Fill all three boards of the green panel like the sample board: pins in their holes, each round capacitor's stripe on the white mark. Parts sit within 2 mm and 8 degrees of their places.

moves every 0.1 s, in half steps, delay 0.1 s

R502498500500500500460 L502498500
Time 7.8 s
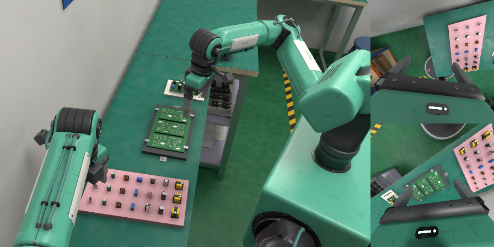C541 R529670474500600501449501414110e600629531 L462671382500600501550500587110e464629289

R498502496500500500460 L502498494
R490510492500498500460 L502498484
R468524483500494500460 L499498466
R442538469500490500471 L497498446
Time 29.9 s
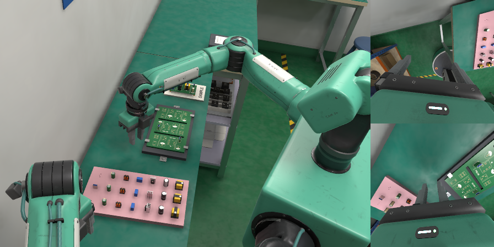C541 R481708468500600501573499569026e563645518 L459671347500600500550500587110e482638259

R430498385500574502500
R428498383500574500500
R432500389500568500500
R440502399500564502500
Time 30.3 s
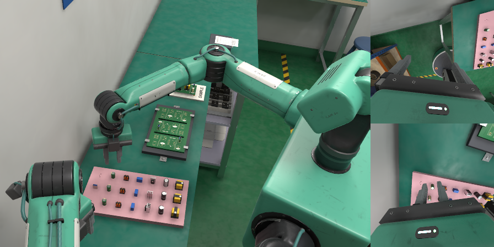C541 R465708443501600501598499521026e542645500 L459671347500600500550500587110e482638259

R455504423500550502500
R473512454498530502500
R490512482498514502500
R498506496
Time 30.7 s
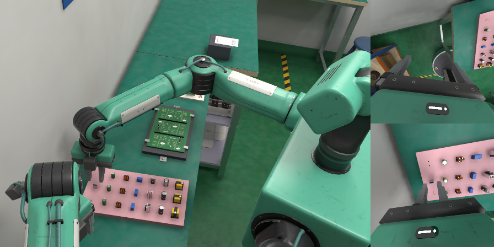C541 R457710428500600501600500490026e531647484 L459671347500600501550500587110e482638259

hold
hold
hold
hold
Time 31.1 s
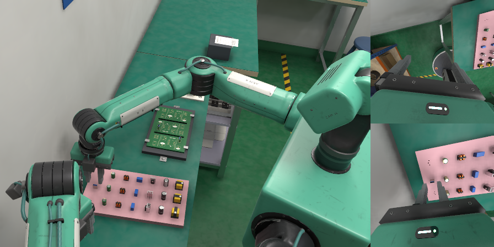C541 R456710428500600500599500489026e531647483 L459671347500600501550500587110e482638259

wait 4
R502508502502500500500
R502520504
R502528502
R502530500
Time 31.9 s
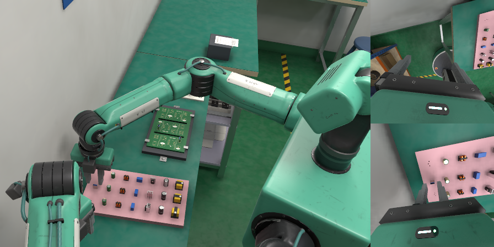C541 R456713428500600501599500490026e531648483 L459671347500600501550500587110e482638259

R502522500
R502512502
R504504502
hold
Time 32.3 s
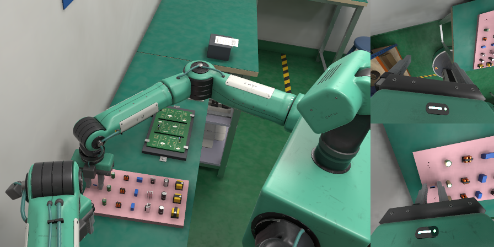C541 R456718428500600501599500490026e531651483 L459671347500600501550500587110e482638259

hold
R502498500500500500474
hold
hold
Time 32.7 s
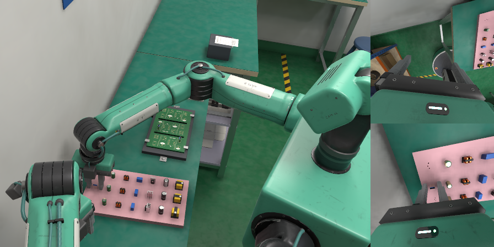C541 R456718428500600501599500489025e531651483 L459671347500600501550500587110e482638259

hold
hold
hold
R502484500
R502466502
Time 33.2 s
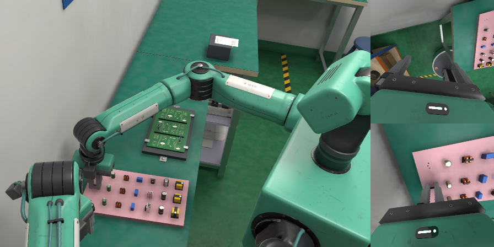C541 R456718428500600501599500490012e531651483 L459671347500600501550500587110e482638259

R504448504
R508440508500496500500
R524456528500486500500
R541480553500476500500
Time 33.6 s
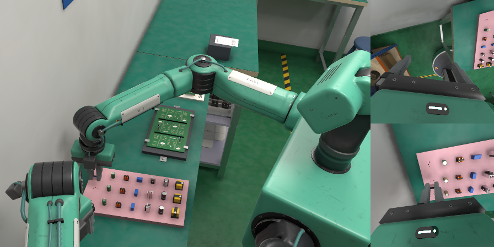C541 R457707429500600502600500492012e531646484 L459671347500600501550500587110e482638259

R559494581498464500500
R574498601498454500500
R582498609500450500500
R584498609500450498500
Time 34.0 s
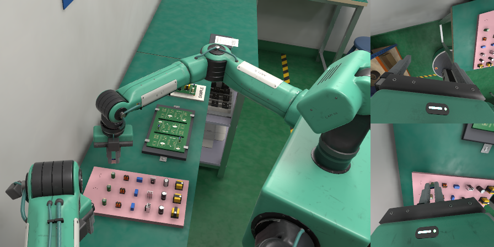C541 R470706448499600501598501521012e543645500 L459671348500600501550500587110e482638259

R584498609500450498500
R584500609500450500500e601496574
R584500609502450500500 Le498498502
R582498611502450500500
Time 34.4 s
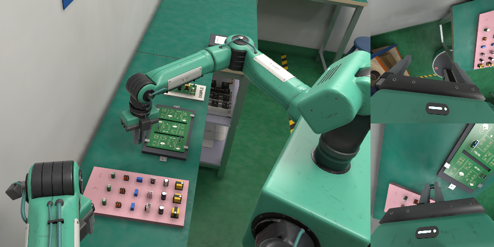C541 R488707471499600501583500555012e564644519 L459671347500600501550500587110e482638259

R582496611500448498500
R584500611500448498500
R582498611502450500500
R582498611502448500500
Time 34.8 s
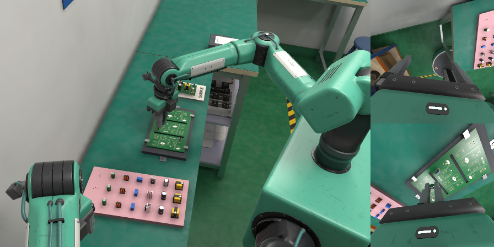C541 R505707495500600501557499582012e588644530 L459671347500600501550500587110e482638259

R580498607500450500500e602498518
R578500603500452500500
R563498583502460500500
R547502561502470500500
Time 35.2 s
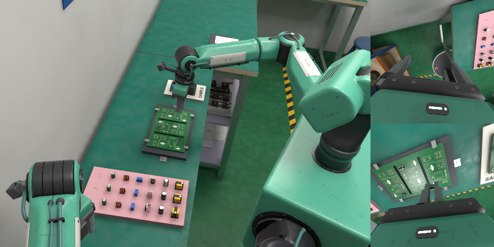C541 R522706517499600501525499597012e611645534 L460671348500600501550500587110e482638259

R525512534500484500500
R510524512500494500500
R502528500
R502524498
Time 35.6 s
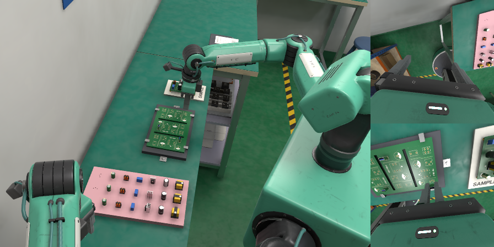C541 R527710523499600501514499599012e619646535 L460671348500600500550500587110e482638259

R502514498
hold
hold
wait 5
R502504498
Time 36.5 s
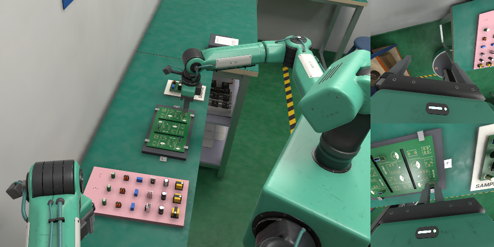C541 R527713523499600501514499599012e619647535 L460671348500600500550500587110e482638259

R502510498
R502512498
R502508500
R502504500
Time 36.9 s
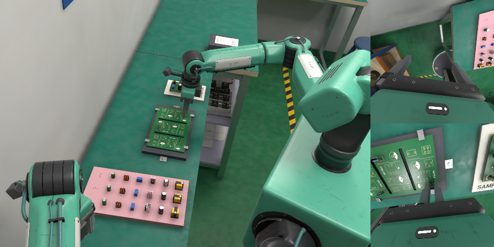C541 R527715523499600501514499599012e619648535 L460671348500600500550500587110e482638259

R502504500
R502506500
R502506500
R500504498
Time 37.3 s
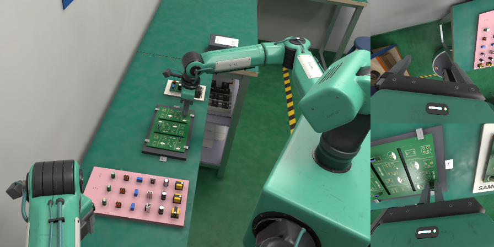C541 R527716523499600501514499599012e619649535 L460671348500600500550500587110e482638259

hold
hold
R502500500
R502500500500500500510
R502500500500500500507
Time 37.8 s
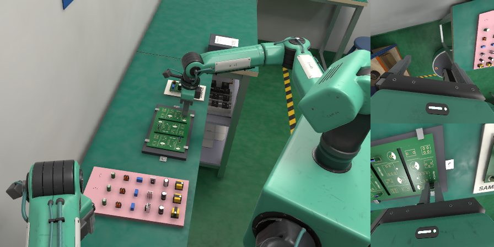C541 R527717523499600501514499599012e618649535 L460671348500600500550500587110e482638259

R502496500
R502484500
R500470498
R500460494
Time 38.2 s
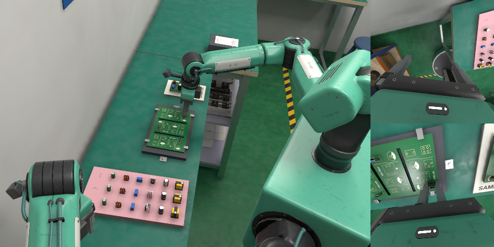C541 R527716523499600501514499599019e619648535 L460671348500600500550500587110e482638259

R498458484
R485470460e472484498
R473486430500498500512
R464496405
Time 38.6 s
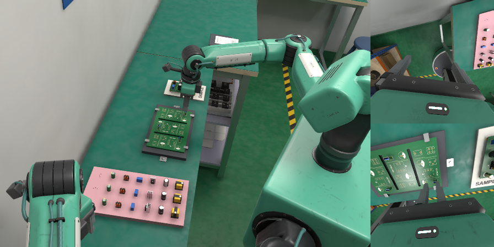C541 R525708519499600501514499599019e617646535 L460671348500600500550500587110e482638259

R458500387
R456500381
R454498379500498500500e402496482
R454498379e398496476
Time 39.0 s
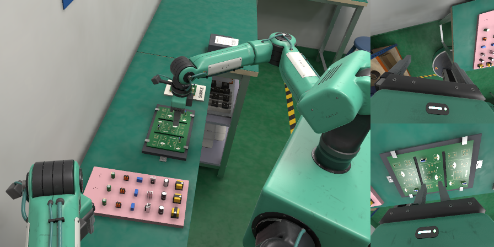C541 R516708497500600502514498599031e601646533 L459671348500600500550500587110e482638259

R454498381498498500500e395494468
R456498379
R456498381
R456498383 L502496500
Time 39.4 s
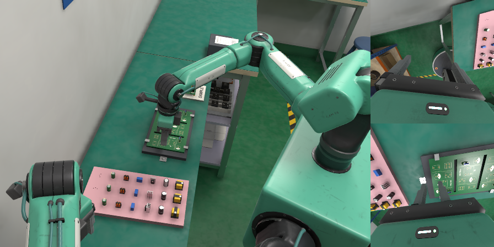C541 R506708471500600501512499599031e579644527 L460671347500600500550500587110e482638259

R456498381500498500500
R456498381
R456500385
R460502393498498500500e417500425
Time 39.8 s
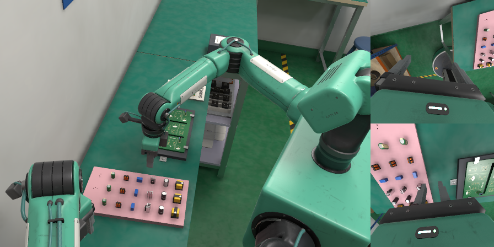C541 R496708445500600502511498599031e557645514 L459671347500600500550500587110e482638259

R467502411e433502433
R479508442
R492512470
R500508490
